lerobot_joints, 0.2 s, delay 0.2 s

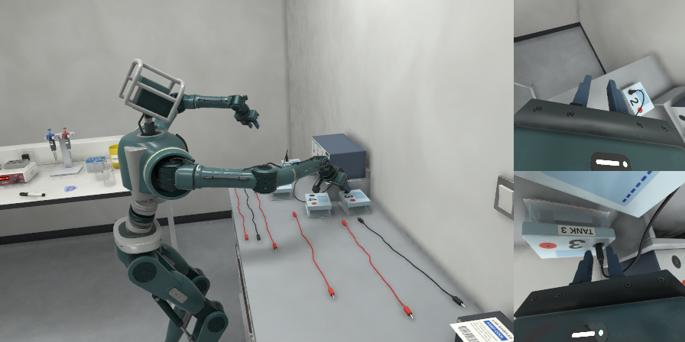R joints 84 29 -90 54 77 -40 15, 751 -210 79, 68 20 -70, -27 96 1, 25. L joints 126 50 -122 92 68 -76 -99, 599 390 245, 55 44 -71, 63 -78 0, 30. Torso joints 361. Base. Camera -166 -1569 765, 34 88 -34, 92 -38 -6
{"right_j1.pos": 83.8, "right_j2.pos": 28.7, "right_j3.pos": -90.1, "right_j4.pos": 53.8, "right_j5.pos": 77.2, "right_j6.pos": -39.9, "right_j7.pos": 15.2, "right_grip.pos": 23, "left_j1.pos": 126.0, "left_j2.pos": 49.9, "left_j3.pos": -121.7, "left_j4.pos": 92.0, "left_j5.pos": 68.2, "left_j6.pos": -76.4, "left_j7.pos": -99.1, "left_grip.pos": 27, "t1.pos": 361.1, "forward.pos": 0.0, "left.pos": 0.0, "turn_left.pos": 0.0}

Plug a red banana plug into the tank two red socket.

{"right_j1.pos": 95.3, "right_j2.pos": 32.6, "right_j3.pos": -93.0, "right_j4.pos": 61.4, "right_j5.pos": 84.1, "right_j6.pos": -57.2, "right_j7.pos": 8.6, "right_grip.pos": 23, "left_j1.pos": 123.0, "left_j2.pos": 43.2, "left_j3.pos": -121.0, "left_j4.pos": 101.6, "left_j5.pos": 67.3, "left_j6.pos": -84.6, "left_j7.pos": -79.7, "left_grip.pos": 33, "t1.pos": 360.5, "forward.pos": -0.1, "left.pos": 0.0, "turn_left.pos": 0.0}
